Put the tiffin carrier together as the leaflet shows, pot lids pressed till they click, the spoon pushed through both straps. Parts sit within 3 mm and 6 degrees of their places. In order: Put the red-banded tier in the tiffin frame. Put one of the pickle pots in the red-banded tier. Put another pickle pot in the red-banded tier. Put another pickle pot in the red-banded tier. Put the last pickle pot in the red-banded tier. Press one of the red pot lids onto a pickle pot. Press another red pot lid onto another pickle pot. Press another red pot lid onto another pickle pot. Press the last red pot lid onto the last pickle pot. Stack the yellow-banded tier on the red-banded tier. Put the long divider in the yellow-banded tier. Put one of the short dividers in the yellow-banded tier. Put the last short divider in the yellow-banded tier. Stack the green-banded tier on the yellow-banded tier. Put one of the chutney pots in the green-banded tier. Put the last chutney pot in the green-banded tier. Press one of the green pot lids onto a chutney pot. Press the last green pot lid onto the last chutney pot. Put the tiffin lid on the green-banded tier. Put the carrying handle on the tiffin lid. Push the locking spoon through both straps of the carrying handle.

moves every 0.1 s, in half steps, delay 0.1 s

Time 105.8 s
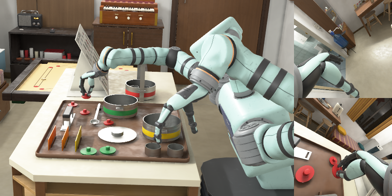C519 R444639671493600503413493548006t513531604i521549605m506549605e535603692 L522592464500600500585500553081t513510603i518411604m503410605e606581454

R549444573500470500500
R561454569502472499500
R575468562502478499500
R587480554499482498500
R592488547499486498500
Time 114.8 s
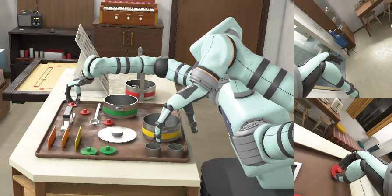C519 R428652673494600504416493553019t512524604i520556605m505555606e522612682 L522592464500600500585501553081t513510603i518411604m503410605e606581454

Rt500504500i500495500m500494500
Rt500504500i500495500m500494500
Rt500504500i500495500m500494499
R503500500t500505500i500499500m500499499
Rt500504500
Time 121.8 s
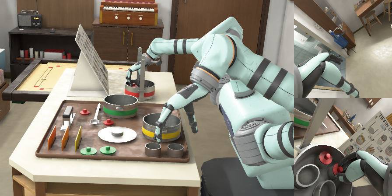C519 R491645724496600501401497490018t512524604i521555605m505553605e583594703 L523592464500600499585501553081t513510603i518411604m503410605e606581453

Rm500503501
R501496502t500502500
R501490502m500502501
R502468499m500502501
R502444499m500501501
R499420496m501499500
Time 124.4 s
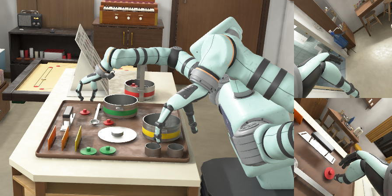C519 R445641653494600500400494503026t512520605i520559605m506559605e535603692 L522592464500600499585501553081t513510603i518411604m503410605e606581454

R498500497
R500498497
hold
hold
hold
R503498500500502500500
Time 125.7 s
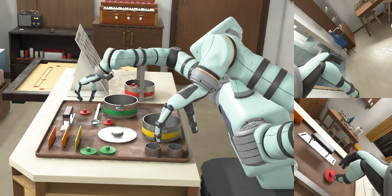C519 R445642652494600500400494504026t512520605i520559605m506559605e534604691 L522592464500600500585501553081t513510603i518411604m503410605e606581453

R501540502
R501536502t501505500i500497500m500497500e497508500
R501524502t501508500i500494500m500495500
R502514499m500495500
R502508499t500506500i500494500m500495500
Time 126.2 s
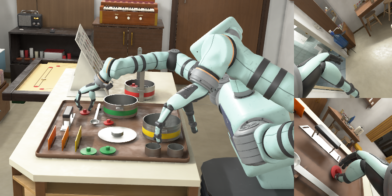C519 R444651652493600500400493504020t513523605i520556606m505557605e534606692 L522592464500600499585501553081t513510603i518411604m503410605e606581453

R503502500t500506500i500494500m500495500
Rt500506500i500494500m500495500
R501500502t500506500i500494500m500499500
Rt500504498i500498499m500498499
Rt500509497i499496498m500496498
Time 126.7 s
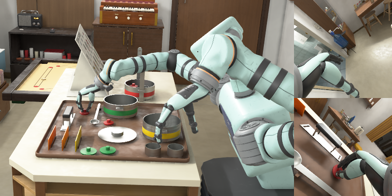C519 R444652652493600500400493504008t513530606i520549606m506552606e534607692 L523592464500600500585501553081t513510603i518411604m503410605e606581453

R503498500t501514494i498494497m499493497
R503476500t501515494i498493497m499492496
R501450502t501512495i499495498m499494497
R501426509t501509497m500495498
R501414519
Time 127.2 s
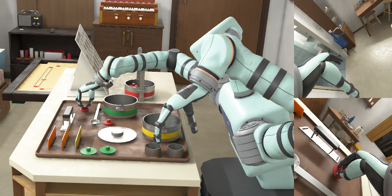C519 R444648652493600500400493504005t513532604i520548605m505551605e534605691 L522592464500600499585500553081t513510603i518411604m503410605e606581453

R501424546500496500500
R499440574500492500500t500510497i499496499
R500456590500490500500
R507464593500490500500t501512496i499495498m500494498
R526470589501490502500t501513495i499494497m500493497
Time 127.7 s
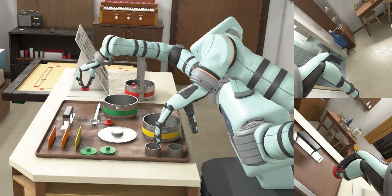C519 R442630667493600499400493499006t513531605i520548605m505551605e538601693 L522592464500600500585501553081t513510603i518411604m503410605e606581453

R548476581501490502500t501514495
R571484565500490500500i499494498
R586490552500490500500
R593492542502490499500
R596496535500490497500
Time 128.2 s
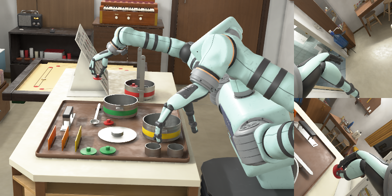C519 R455625688492600499401492489005t513532604i521548605m505551605e553599700 L523592464500600500585501553081t513510603i518411604m503410605e606581453

R596498535499490498500
R596498535499492498500e584480497
R596498535499492498500e579486493
R596498535499490498500
R597498537499490498500
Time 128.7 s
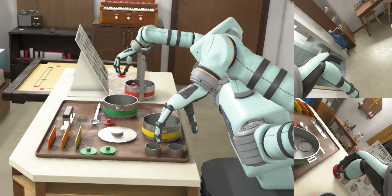C519 R480625700492600499402492481005t513532604i521548605m505551605e579592702 L523592464500600500585500553081t513510603i518411604m503410605e606581453

R596500535500490497500
R589508533499490496500
R578520528498492497500
R550538519499496498500
R520548508
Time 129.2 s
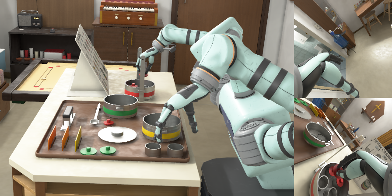C519 R504627711493600498404492472005t513532604i521548605m505551605e598591699 L523592464500600500585501553081t513510603i518411604m503410605e606581453

R506538501t501511496i498495498
R503524498t501509497i498496499m500495498
hold
hold
R502496499
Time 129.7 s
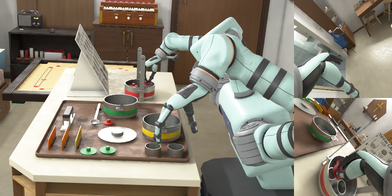C519 R506637713493600498404493472006t513531604i520548605m505551605e600592699 L522592464500600499585501553081t513510603i518411604m503410605e606581453

hold
hold
hold
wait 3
R499514498499500498500
R496530498
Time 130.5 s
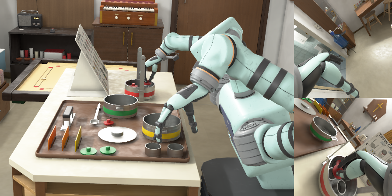C519 R506637712493600498404493472006t513531604i520548605m505551605e600592699 L523592464500600499585501553081t513510603i518411604m503410605e606581453

R496530498
R499520498
R503514498
R503510498
R502510499
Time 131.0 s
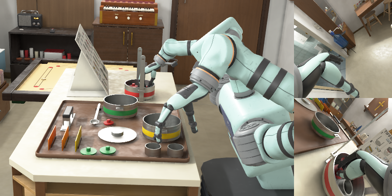C519 R506644712494600498404494472006t513531604i520548605m505551605e599593700 L522592464500600499585501553081t513510603i518411604m503410605e606581453

R502510499
R502512499t501511496i499495498m500494497
R500516500t501512496i499494498m500493497
Rt502513495i499493497
Rt501513495
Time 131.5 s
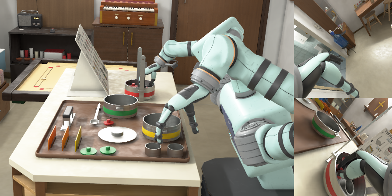C519 R506645712494600498404493472006t513532604i520548605m506552605e598593700 L523592463500600500585501553081t513510603i518411604m503410605e606581453

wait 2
R501506502
R501500502t501510497i499495499m499494498
R500498500t500503499i500498499m500498499
Rt500499500i500501500m500501500
Rt500499500i500502500m500502500
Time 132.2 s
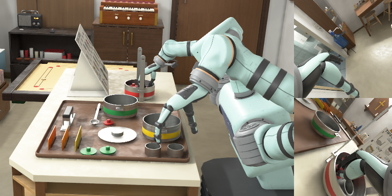C519 R505645712494600498404494472006t513531604i520548605m505551605e598593700 L522592464500600499585500553081t513510603i518411604m503410605e606581453

Rt500498500i500502500m500503500
Rt500497500i500503500m500503500
Rt500496500i500503500m500503500
R503498500m500501500
Rt500496500m500499500
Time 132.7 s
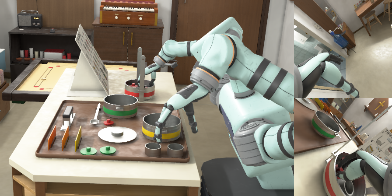C519 R505645712494600498404494472011t513530604i520552605m506555605e598593700 L523592464500600499585501553081t513510603i518411604m503410605e606581453

hold
hold
R502496499t499497501
R502492499t499498501
R502476499
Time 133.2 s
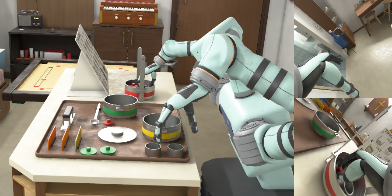C519 R505645712494600498404494472015t513526604i520553605m506554605e598593700 L523592464500600499585501553081t513510603i518411604m503410605e606581453

R502460499e500502503
R502454499i500501500
R502456499
R502468499
R502480499
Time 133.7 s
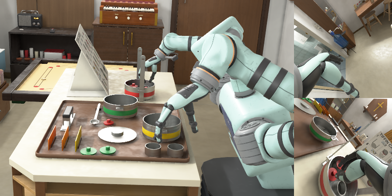C519 R506636712494600498404494472016t512525604i520554605m506554605e599593700 L523592464500600499585501553081t513510603i518411604m503410605e606581453

R502488499
hold
hold
hold
B496500500
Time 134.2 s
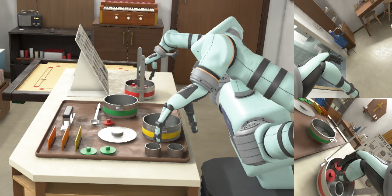C519 R505633712494600498404494472017t512525604i520554605m506554605e599593699 L523592464500600499585501553081t513510603i518411604m503410605e606581453

B483500500
B468500500
B458500499
B456500499
B462501499
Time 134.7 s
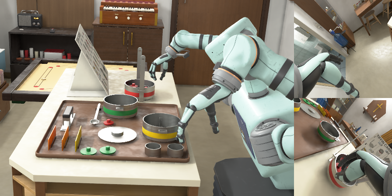C519 R521633713494600498404493472017t512525604i520554605m506554605e612593700 L538591465499600499585501553081t513510603i518411604m503410605e619581454

B477501500
hold
hold
hold
hold
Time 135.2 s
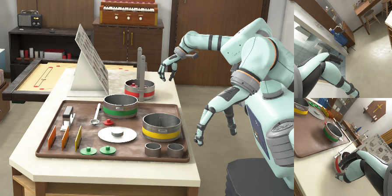C519 R527634713495600498404494472017t512525604i520554605m506554605e622593700 L544593464500600500585500553081t513510603i518411604m503410605e628581454

hold
hold
hold
hold
hold
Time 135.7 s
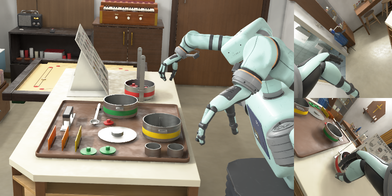C519 R529634713494600498404494472017t512525604i520554605m506554605e622592700 L545592465500600499585501553081t513510603i518411604m503410605e628581454

hold
R487494478500504500500
R468494454500508500500t500497500i500503500m500502500
R453496438500510500500t500495500i500505500m500504500
R444498427501512502500
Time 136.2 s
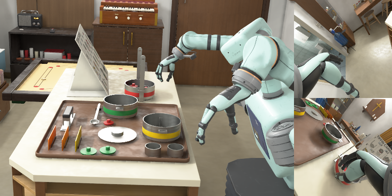C519 R524633706494600498403494476019t512524604i520555605m506555605e620591700 L545592465500600499585501553081t513510603i518411604m503410605e628581454

R439500418501514502500
R439498418498516501500
R439498418498514501500
R438500416500514503500
R439500418500514503500
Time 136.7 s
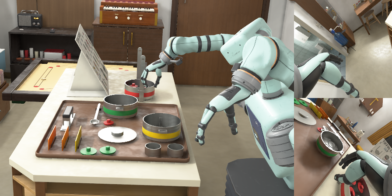C519 R508634683494600499401494489026t512520604i520559605m506558605e608588701 L545592464500600499585501553081t513510603i518411604m503410605e628581454

R438498419500514503500
R438498419501516502500
R439498418501516502500
R439498418500514503500e387546489
R439500418498514501500e387536475
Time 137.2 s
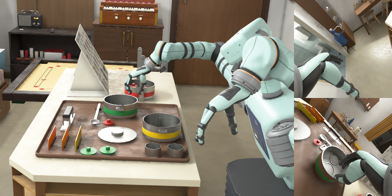C519 R492634659494600500400494503026t512520604i520559605m506558605e582598702 L545592465500600499585501553081t513510603i518411604m503410605e629581454

R438498416500514500500
R438500416501514502500
R440500420501514502500
R444502425500514503500
R456514441500512503500
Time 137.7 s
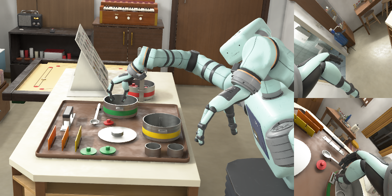C519 R476635636494600501402494516026t512520604i520559605m506558605e553606689 L545592464500600499585501553081t513510603i518411604m503410605e629581454

R471526459501508502500
R486528480
R498522497
R504512502
R504502502
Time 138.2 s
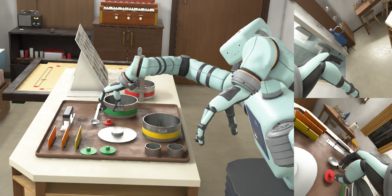C519 R471641628493600502403493521026t512520604i520559605m506558605e543610680 L545592464500600500585501553081t513510603i518411604m503410605e629581454

hold
hold
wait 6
R502498503
hold
R503496500
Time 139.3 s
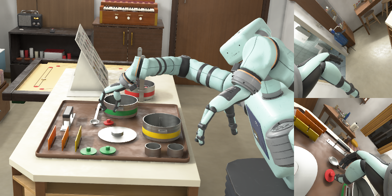C519 R471642628493600502403493521026t512520604i520559605m506558605e544610681 L545592464500600500585501553081t513510603i518411604m503410605e629581454

hold
R503500500
R501516502
R501532502497502500500
R503540500
R504538502500500500500t500504500i500497500m500497500
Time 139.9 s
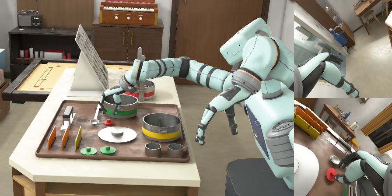C519 R471645628493600501403493522026t512520604i520559605m506558605e544612681 L545592464500600500585501553081t513510603i518411604m503410605e629581454

R503526500t500506500i500495500m500495500
R503516500
R503506500t500505500i500495500m500495500
R501500502t500504500i500495500m500495500
R501500502t500504500i500495500m500495500
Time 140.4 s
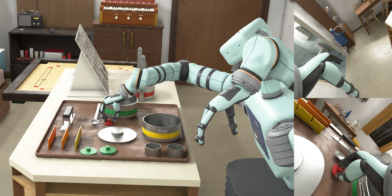C519 R471653628493600501403493522015t512526605i520554605m506553605e544615682 L545592464500600500585501553081t513510603i518411604m503410605e629581454

Rt500505500i500494500m500495500
Rt500505500i499499500m500500499
Rt500506500
Rt500502499i499497499m500498499
Rt501507497i499493498m500494498
